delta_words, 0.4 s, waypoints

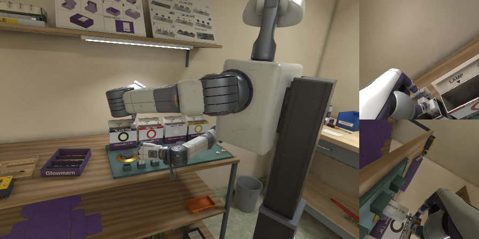R -148 457 894, -43 19 88, -90 -1 -43, 4, tips 15 33 124, 16 60 126, 7 45 63, -10 43 56, -22 42 51. L -240 371 1127, -6 99 9, 48 10 -87, 0, tips 14 -36 124, 16 -57 125, 7 -45 63, -10 -42 56, -22 -42 51. Camera 564, 2 31 95, 100 -7 0

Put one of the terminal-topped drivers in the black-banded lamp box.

R right 0 close 4t502514496i503484494m500499500r500499500l501499500 L left 1 down 44 near 1 tipaway 0 open 1t502485495i502514495m500501501r500500501l501501501
